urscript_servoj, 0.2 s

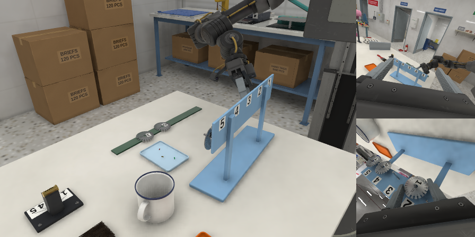R joints 35 52 -39 122 -50 -24 19, 530 -205 151, 56 58 -60, -73 0 -68, 59. L joints 45 48 -14 132 -50 4 -85, 480 145 435, 38 -92 -7, -92 -38 7, 110. Torso joints 761. Camera 1214 56 496, -70 -53 -49, -59 81 -2
servoj([0.6058, 0.9156, -0.6842, 2.1266, -0.8654, -0.4228, 0.3294]) # right
rq_move(119) # right
servoj([0.7862, 0.8437, -0.2509, 2.3087, -0.8814, 0.0730, -1.4802]) # left
rq_move(0) # left
set_torso([0.761])

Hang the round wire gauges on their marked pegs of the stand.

servoj([0.5867, 0.9559, -0.6648, 2.1238, -0.8496, -0.3816, 0.3151]) # right
rq_move(148) # right
servoj([0.7880, 0.8430, -0.2517, 2.3111, -0.8821, 0.0707, -1.4780]) # left
